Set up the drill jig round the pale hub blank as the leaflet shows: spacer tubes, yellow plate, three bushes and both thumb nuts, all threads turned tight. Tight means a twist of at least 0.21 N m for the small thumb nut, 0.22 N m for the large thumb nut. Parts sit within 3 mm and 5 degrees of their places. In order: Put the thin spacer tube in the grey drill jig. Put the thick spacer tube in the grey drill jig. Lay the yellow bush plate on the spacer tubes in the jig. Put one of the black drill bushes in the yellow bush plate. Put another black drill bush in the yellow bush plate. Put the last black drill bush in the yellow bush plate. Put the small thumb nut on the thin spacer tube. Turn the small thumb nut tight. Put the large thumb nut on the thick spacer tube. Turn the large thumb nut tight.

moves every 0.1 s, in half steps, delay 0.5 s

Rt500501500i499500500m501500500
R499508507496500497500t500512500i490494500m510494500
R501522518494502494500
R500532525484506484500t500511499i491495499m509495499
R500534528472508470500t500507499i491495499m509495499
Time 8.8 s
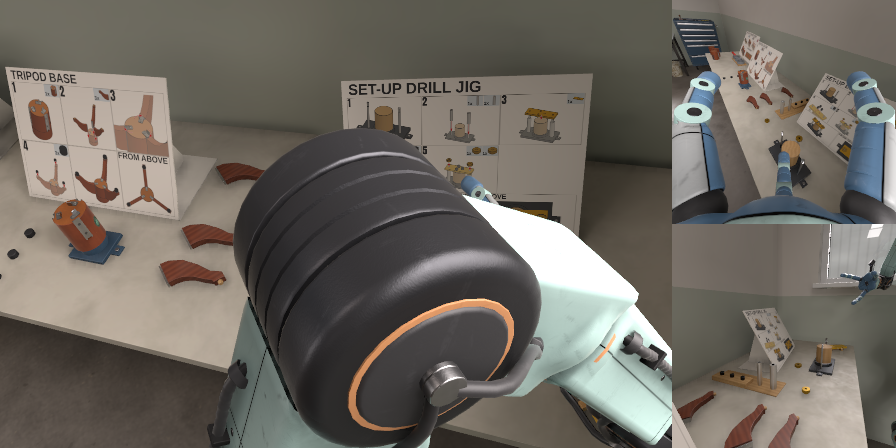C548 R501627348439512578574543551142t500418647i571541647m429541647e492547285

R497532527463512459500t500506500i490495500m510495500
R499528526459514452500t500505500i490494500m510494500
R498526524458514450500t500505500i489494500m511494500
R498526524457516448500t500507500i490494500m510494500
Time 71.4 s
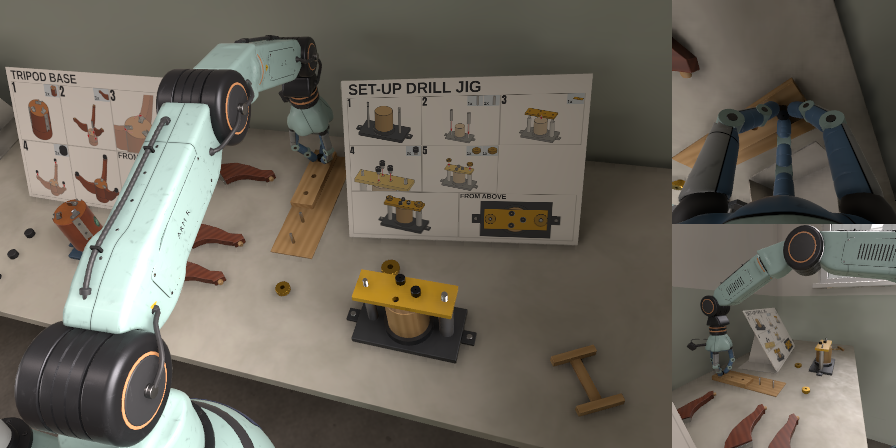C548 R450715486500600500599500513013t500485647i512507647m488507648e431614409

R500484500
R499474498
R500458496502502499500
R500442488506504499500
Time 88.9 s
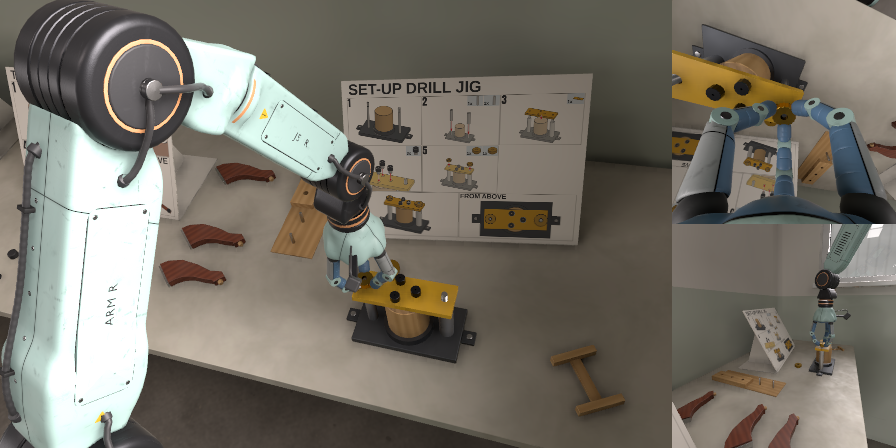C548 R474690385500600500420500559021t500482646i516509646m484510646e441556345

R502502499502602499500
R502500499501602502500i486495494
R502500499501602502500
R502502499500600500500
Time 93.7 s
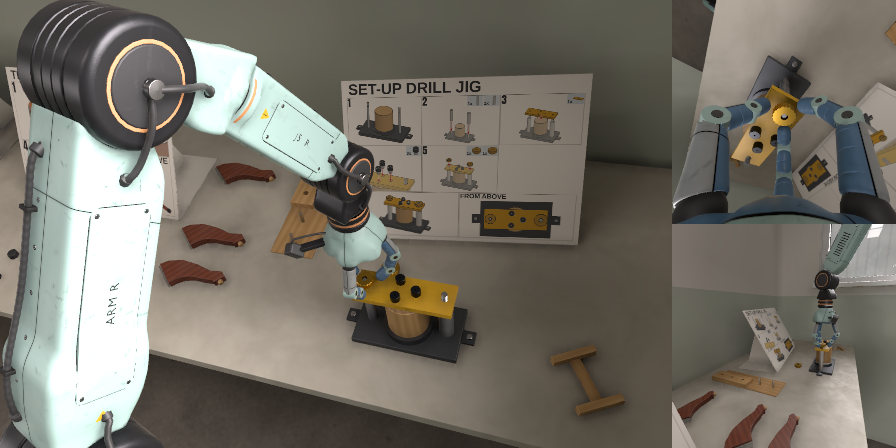C548 R474690385500600500519500598036t500474646i522513646m478513647e442556346

R500500500497390499500
R500500500500390500500
R500500500500390500500
R500500500500394500500
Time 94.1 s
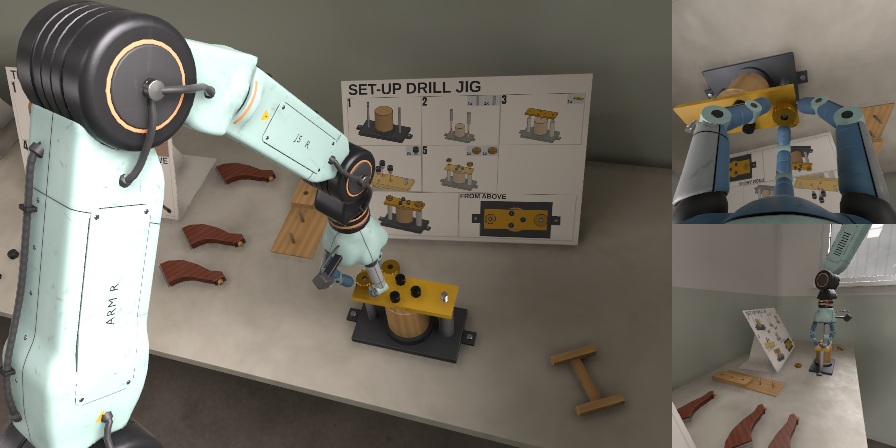C548 R474690385500600500441500581036t500474646i522513646m478513647e442556345

R500500500500408500500
R500500500499430498500
R500500500499462498500
R500500500500488500500
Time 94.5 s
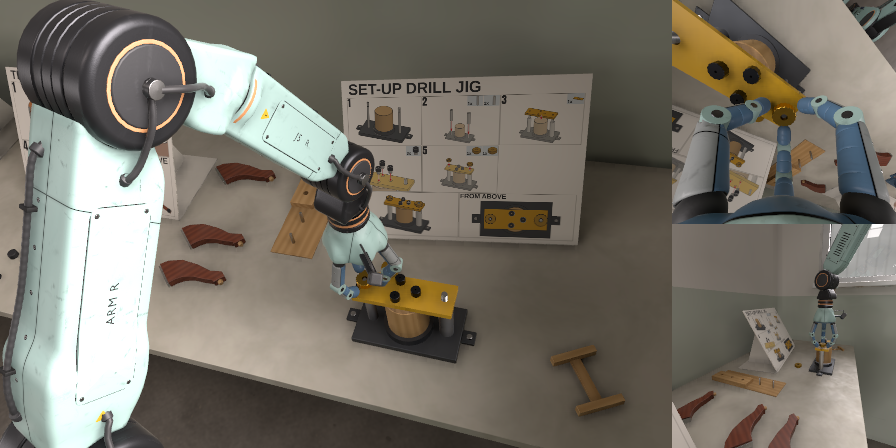C548 R474690385500600500400500509036t500474646i522513646m478513647e442556346

hold
hold
R500500500500502500500t500504500i496497500m504498500
R500500500500504500500
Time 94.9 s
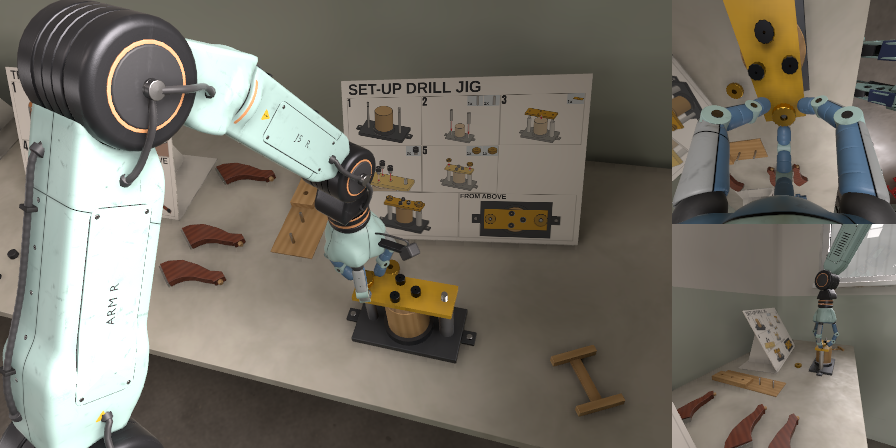C548 R474690385500600500417500444036t500474646i522513646m478513647e442556346

R500500500500506500500t500504500m504498500
R500500500500508500500t500504500i496498500m504497500
R500500500500516500500t500504500i496498500m504497500
R500500500500528500500t500504500i496498500m500499500
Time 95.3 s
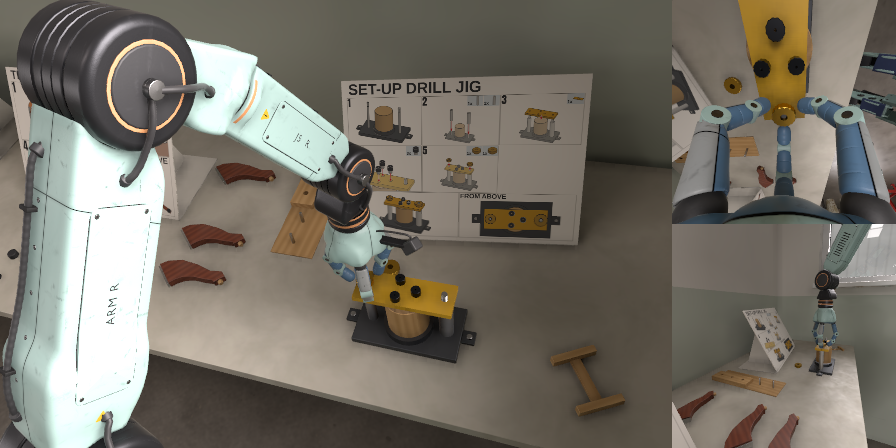C548 R474690385500600500420500440036t500474646i522513646m478513647e442556346

R500500500500558500500t500499500i499500500m501499499
R500500500500586500500t500504498i494497497m507496497
R500500500501600502500t500507497i489495495m512494495
R500500500503602501500t500511495i485493492m515491492
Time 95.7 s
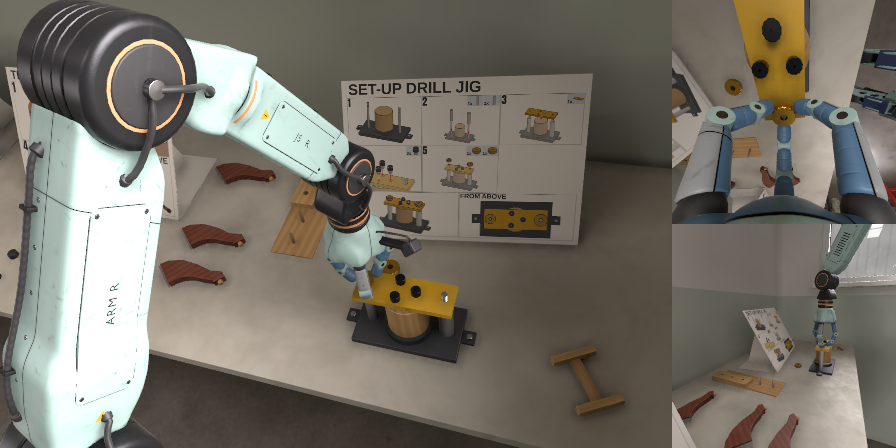C548 R474690385500600500418500443027t500479646i518511646m481511647e442556346

R500500500500602500500
R500500500500602500500t500509496
R501500502500604500500
R501498502500604500500
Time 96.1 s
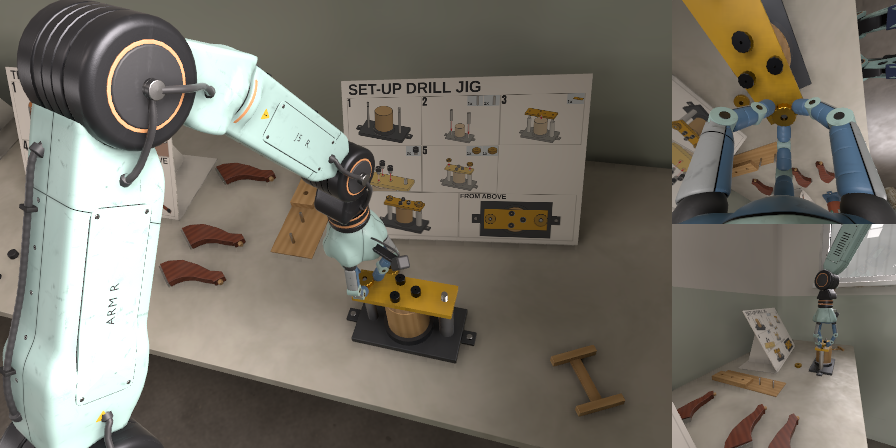C548 R474690385500600500402500482024t500480646i518509647m482510647e442556346

R501498502500602500500i485495493
R500500500503602501500
R500500500503602501500
R503498501500604500500
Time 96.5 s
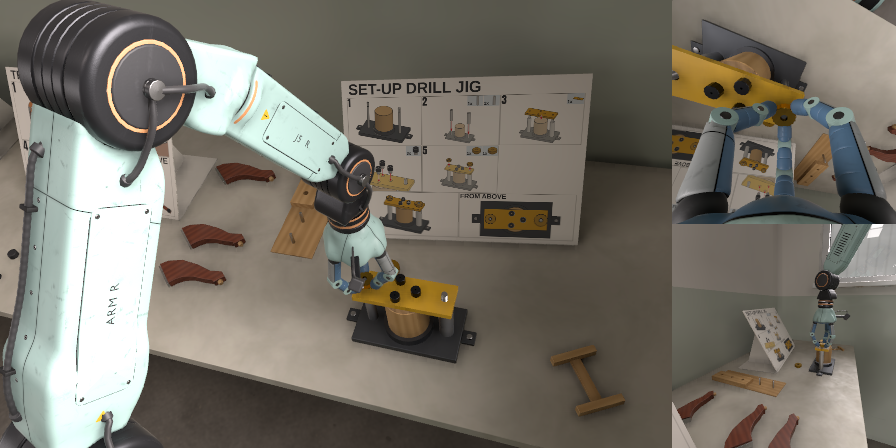C548 R474690385500600500417500556021t500482646i517508646m484510646e442556346

R503498501500604500500
R502500499502602499500
R502500499503602501500
R502498499501602502500i485496493m513490493
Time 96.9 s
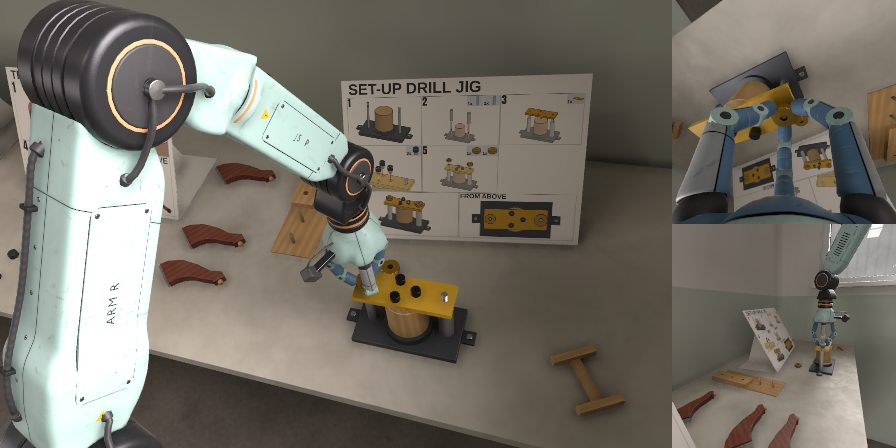C548 R474691385500600500480500598021t500482646i517508646m484510646e442556346

R502498499501602502500
R502500499500602500500
R502500499500602500500
R502498499500604500500
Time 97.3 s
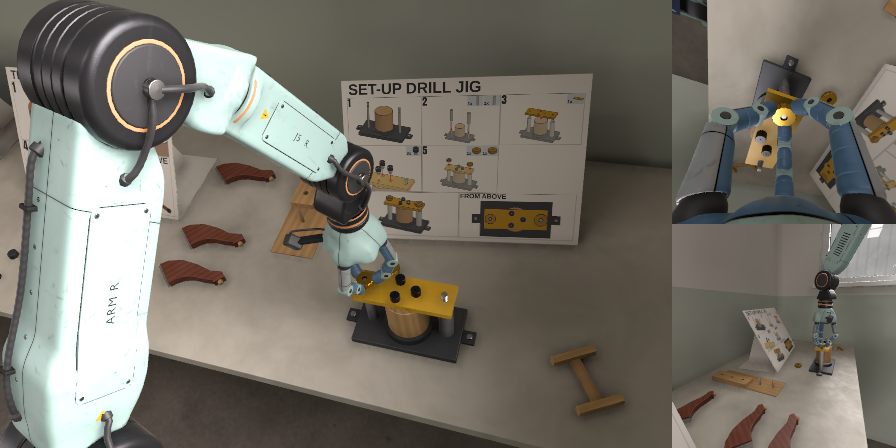C548 R474691385500600500555500583021t500482646i517508646m484510646e442556346

R501500497500602500500
R499500498502602499500
R499498498502604499500
R501500497501602502500
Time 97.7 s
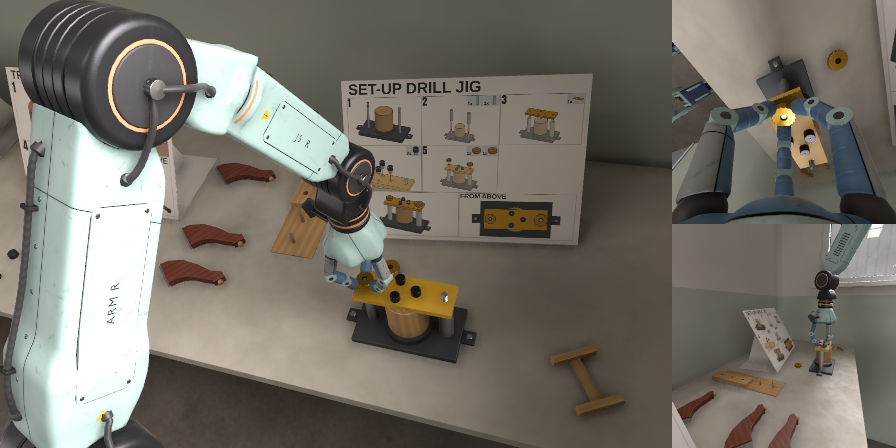C548 R474691385500600500598500521021t500482646i517508646m484510646e442556346

R499500498501602502500
R499498498500602500500
R499498498500602500500
R500500500500602500500i485497494m514492493
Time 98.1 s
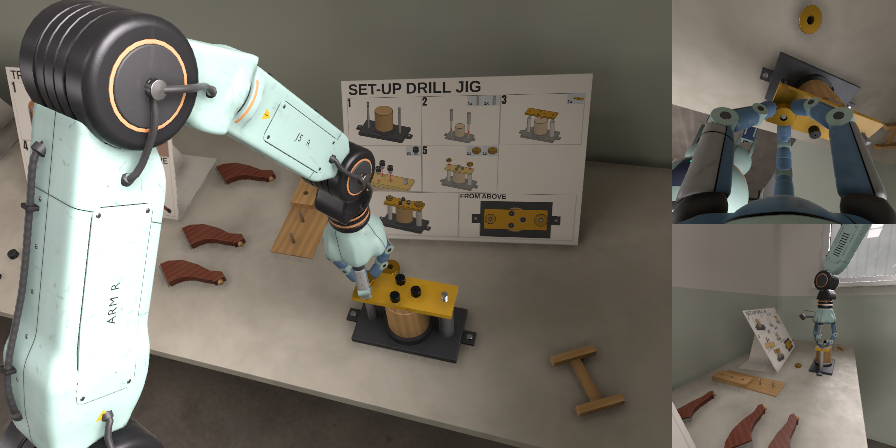C548 R474691385500600500584500446021t500482646i517508646m484509646e442556346

R500500500500588500500
R500498500500568500500
R500500500500538500500
R498500501500514500500t500507497i488497495m512492494
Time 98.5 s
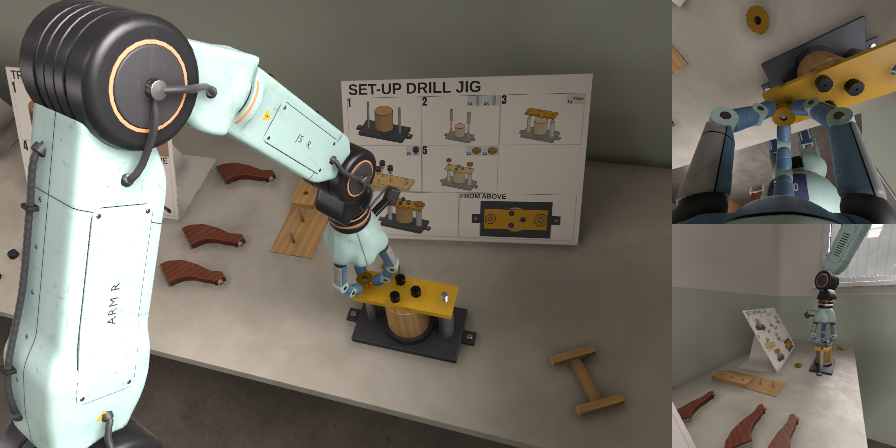C548 R474691385500600500523500403021t500481646i517508646m484509646e442556346

Rt500505498i490499496m510494495
Ri489498495m511493494
Ri491498496m509494496
R500500500500496500500t500502499i497499499m503498499
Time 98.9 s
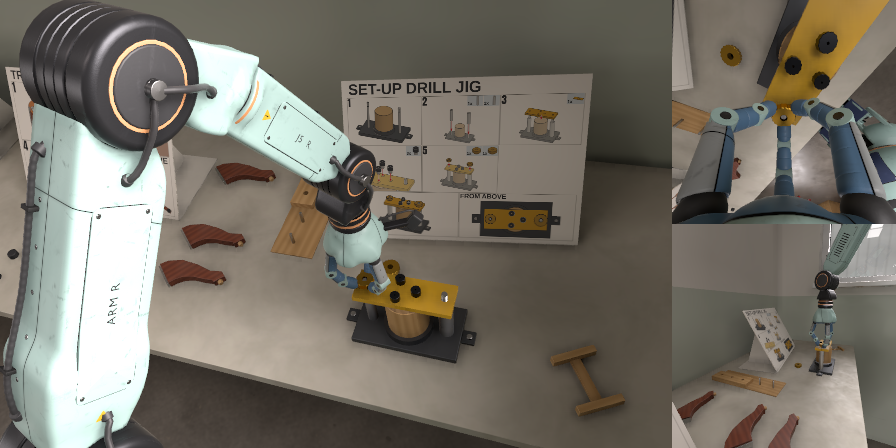C548 R474691385500600500459500409021t500482646i516508646m483510646e442556346

R500500500500492500500t500499500i501500500m499501500
R500500500500480500500t500497500i503501500m497502500
R500500500500462500500t500495500i504502500m496503500
R500500500500432500500t500494500i505504500m495503500
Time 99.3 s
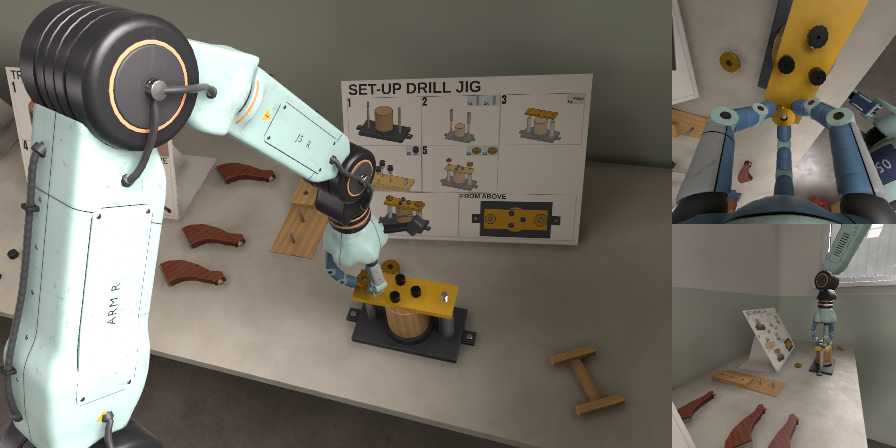C548 R474691385500600500453500412022t500481646i517509646m483510646e442556346

R500500500499406498500m497502500
R500500500499394498500i502502500
R500500500500390500500
R500500500500390500500
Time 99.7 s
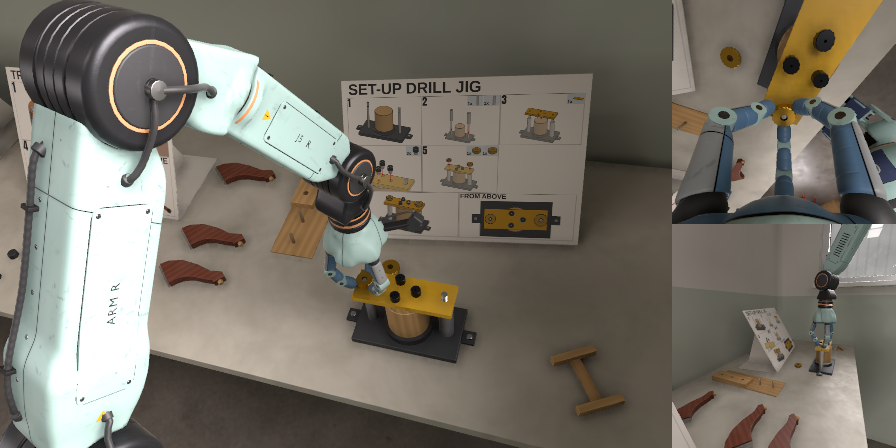C548 R474691385500600500464500407026t500479646i519509647m481511647e442556346

R500500500500390500500
R500500500500388500500
R500500500499390498500
R500500500499392498500
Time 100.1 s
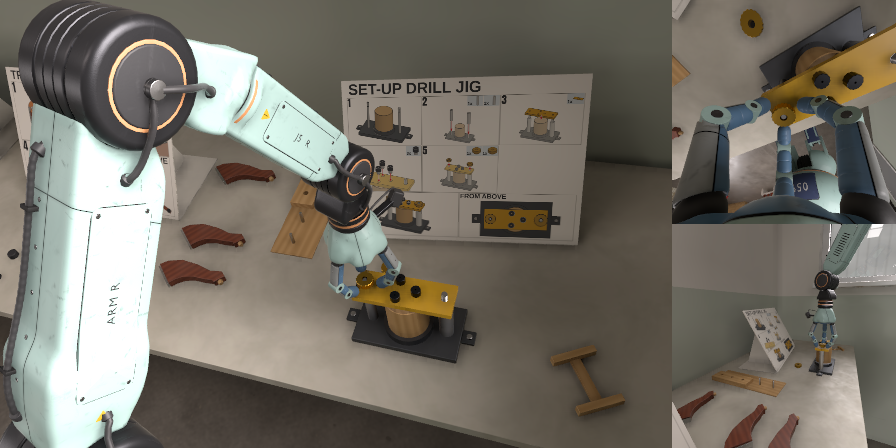C548 R474691385500600500533500406036t500474646i523513647m478513647e442556346

R500500500498390501500
R499500498498390501500
R500500500500390500500
R500500500499390498500
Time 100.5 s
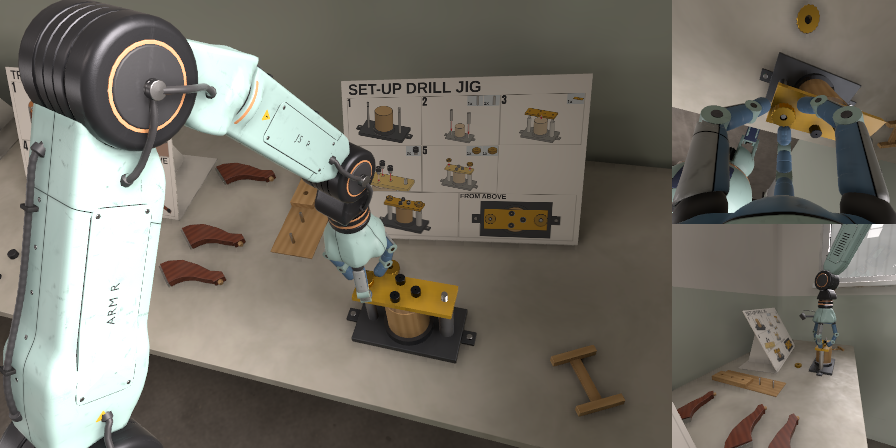C548 R474691385500600500592500461036t500474646i523513647m478513647e442556346

R500500500499392498500
R500500500500390500500
R500500500498390501500
R500500500497390499500
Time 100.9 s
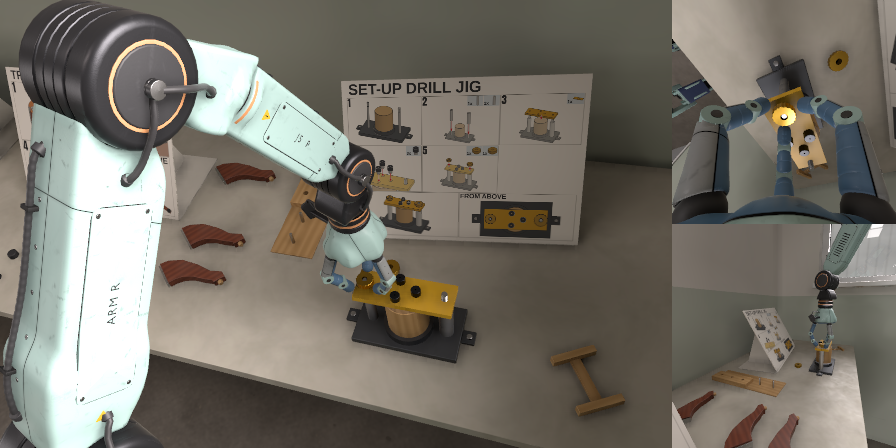C548 R474691385500600500591500542036t500474646i523513647m478513647e442556346

R500500500499390498500
R500500500500388500500
R500500500500390500500
R500500500499390498500
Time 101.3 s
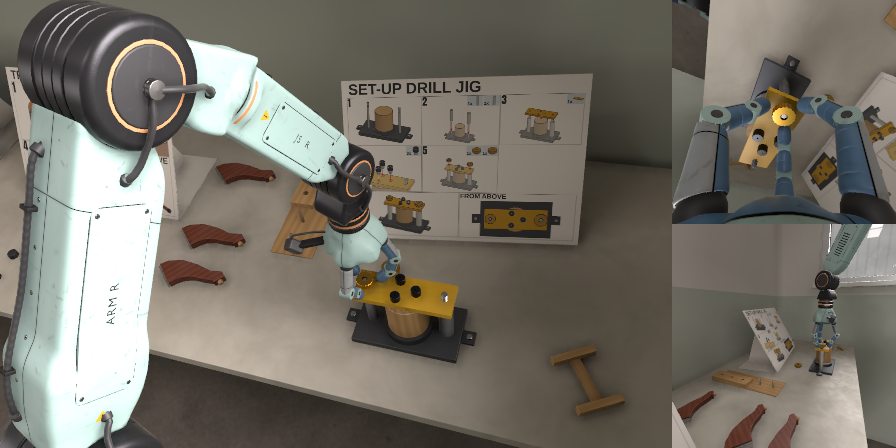C548 R474691385500600500529500596036t500474646i523513647m478513647e442556346

R500500500499390498500
R500500500500390500500
R500500500498390501500
R500500500499390498500
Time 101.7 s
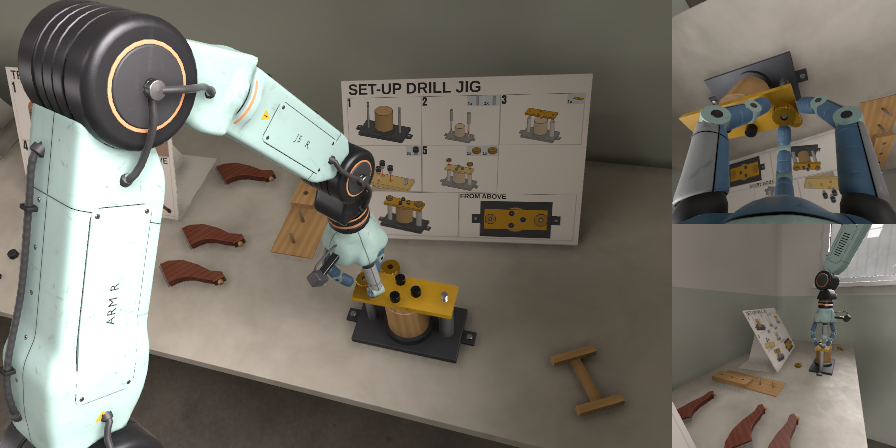C548 R474691385500600500449500586036t500474646i523513647m478513647e442556346

R500500500499394498500
R500500500500410500500
R500500500500430500500
R500500500500460500500
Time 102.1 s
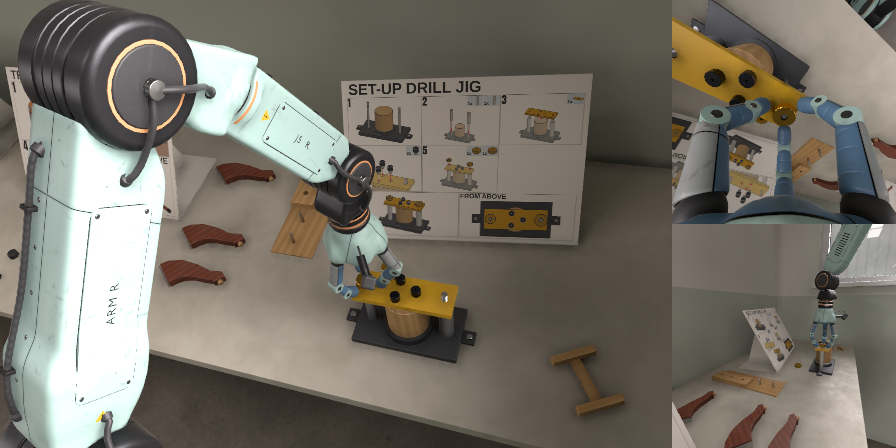C548 R474691385500600500402500520036t500474646i523513647m478513647e442556346

hold
hold
R500500500500500500500
hold
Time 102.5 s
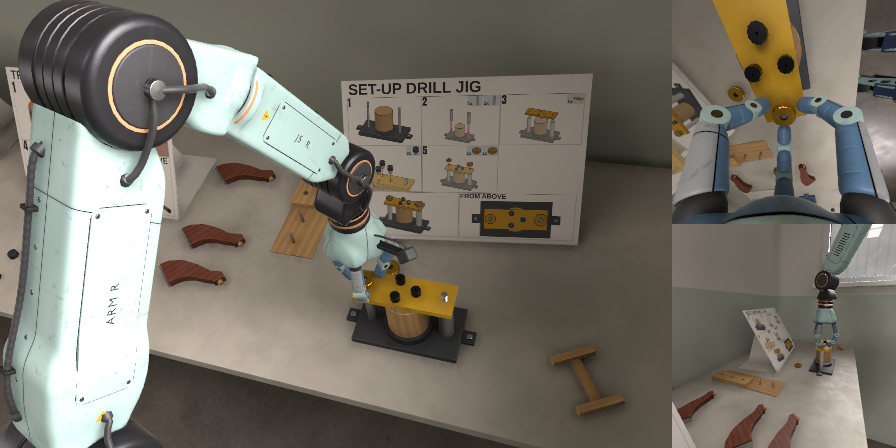C548 R474691385500600500414500450036t500474646i523513647m478513647e442556346

Rt500504501i495498500m505497500
R500500500500502500500
R500500500500506500500t500504500i495497500
R500500500500506500500t500506500i495497500m505497500
R500500500500508500500t500506500i495497500m505497500
R500500500500516500500t500503500i499499500m501499500
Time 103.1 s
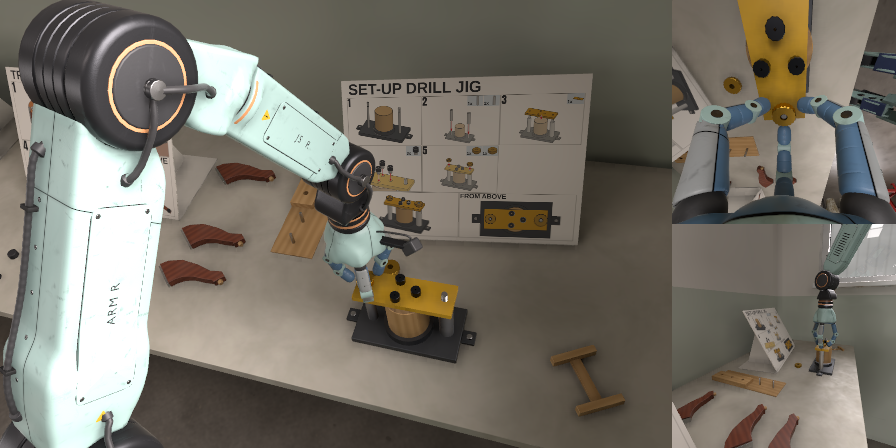C548 R474691385500600500420500440036t500474646i523513647m478513647e442556346

R500500500500528500500t500503498i494497497m506496497
R500500500500558500500t500508496i489494494m511493494
R500500500500586500500
R502500499500600500500t500508496i489494494
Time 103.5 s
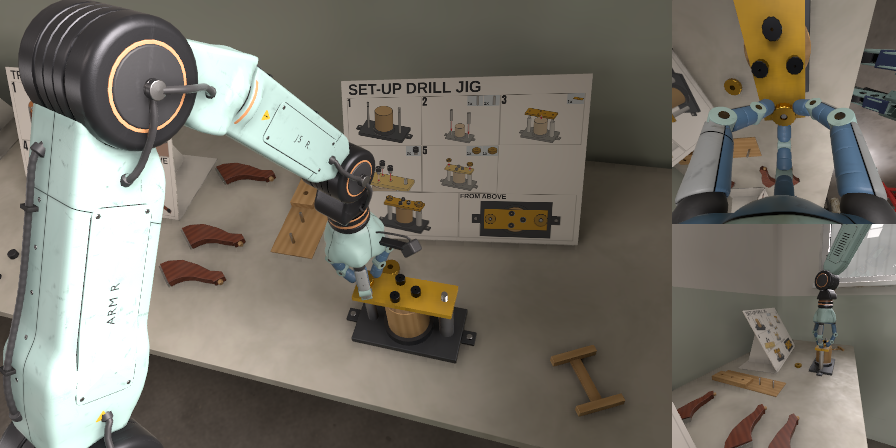C548 R474691385500600500418500443025t500479647i517510647m483510647e442556346

R502500499500602500500t500509496i487494494m511493494
R500500500500602500500i486493493m513492493
R500500500502602499500t500510495m514492492
R500498500503602501500
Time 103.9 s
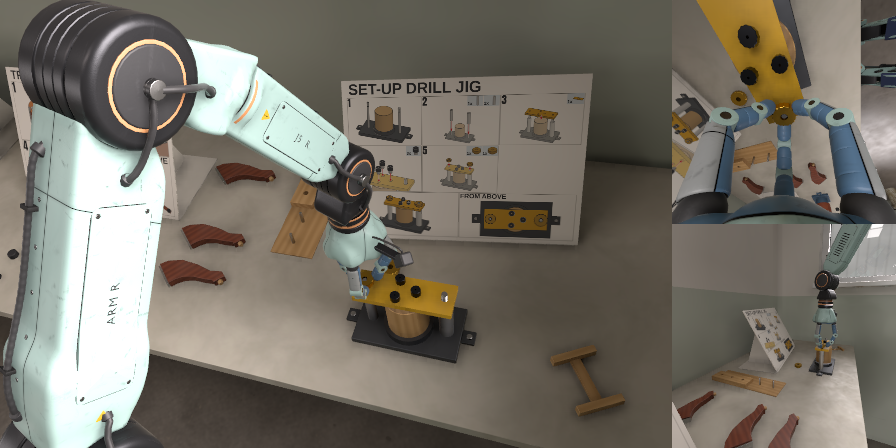C548 R474691385500600500404500474022t500480647i517509647m484510647e442556346

R500498500501604502500
R500500500500602500500
R500498500500602500500
R500498500501604502500
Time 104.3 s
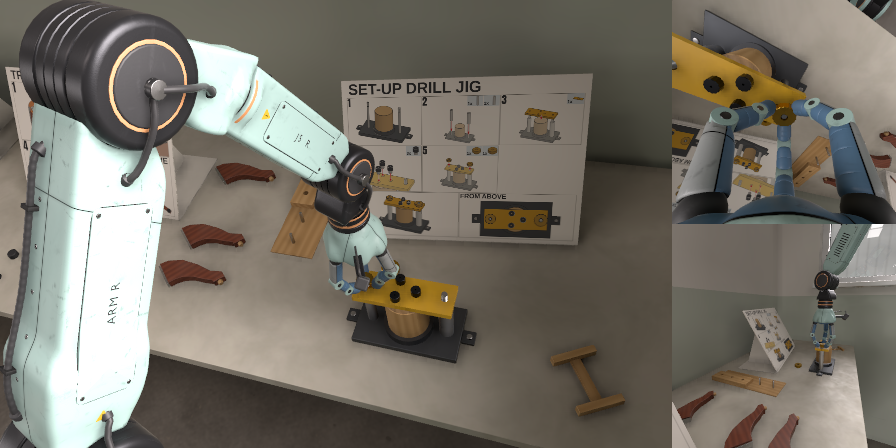C548 R474691385500600500412500548022t500481646i516509647m484509647e442556346

R500500500501604502500
R500498500500604500500t500510496i485493492
R500498500500602500500
R500498500502602499500
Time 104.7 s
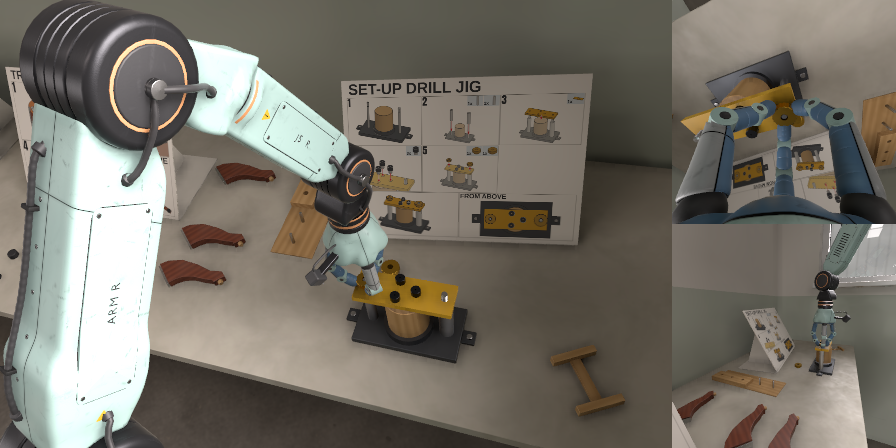C548 R474691385500600500471500596022t500481646i517509647m484509646e442556346

R500498500502602499500
R500498500500604500500
R500498500501602502500
R500498500503602501500
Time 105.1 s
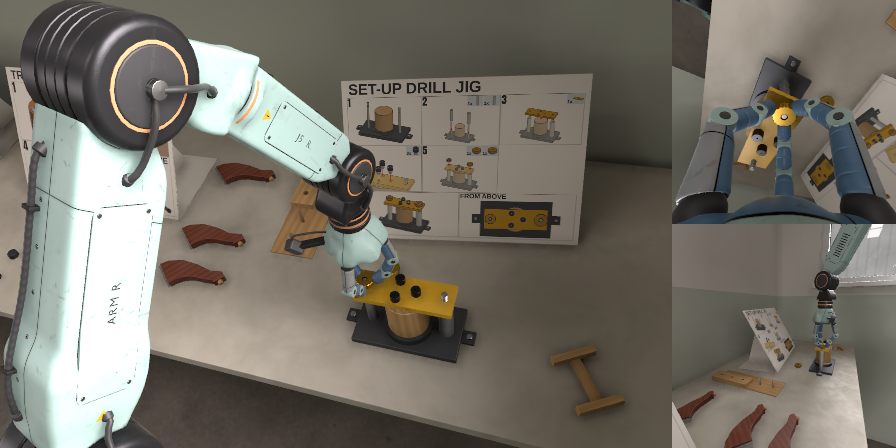C548 R474691385500600499547501588022t500481646i516509647m484509646e442557346

R500498500502602499500
R500498500500604500500
R500500500500604500500
R500500500500604500500
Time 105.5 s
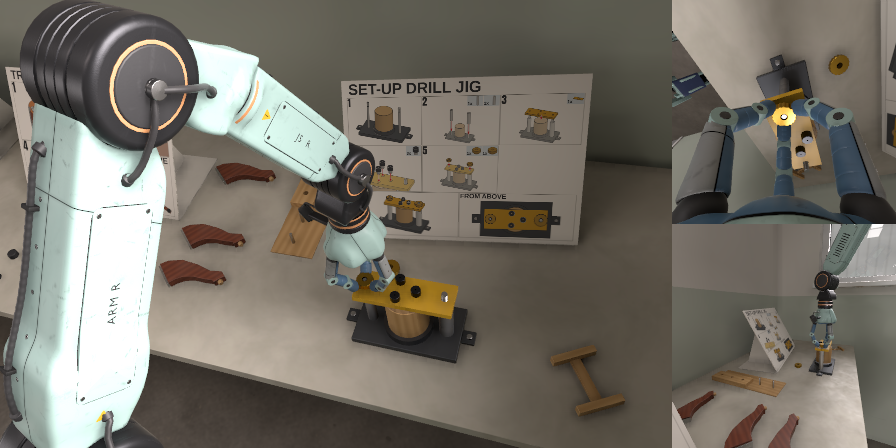C548 R474691385500600499596500530022t500481646i516509646m484509646e442557346

R500498500500602500500
R500498500500602500500
R500498500502602499500
R500498500502602499500
